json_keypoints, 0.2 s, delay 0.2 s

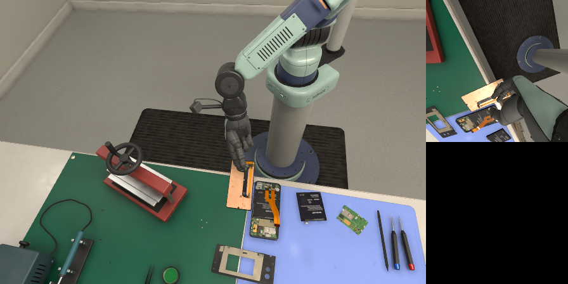R 448 222 56, 27 84 -47, -13 -45 -88, 18, tips 15 30 124, 24 63 125, 6 64 125, -10 40 66, -21 39 60. Camera 671 524 742, -24 -50 -83, -83 55 -9
{"arm": {"points": [415.8, 121.7, 112.1, 451.0, 231.0, 72.4, 446.0, 213.8, 38.8], "thumb": [14.9, 30.3, 124.0], "index": [23.5, 63.2, 125.3], "middle": [6.0, 63.5, 125.3], "ring": [-9.8, 40.1, 66.1], "little": [-21.2, 39.2, 59.8]}}

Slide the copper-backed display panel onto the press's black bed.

{"arm": {"points": [373.0, 54.6, 20.4, 410.8, 169.8, 29.4, 409.4, 166.8, -8.8], "thumb": [15.0, 30.5, 124.0], "index": [23.5, 63.0, 125.3], "middle": [5.9, 63.8, 125.3], "ring": [-10.1, 40.1, 66.6], "little": [-20.5, 38.8, 59.9]}}
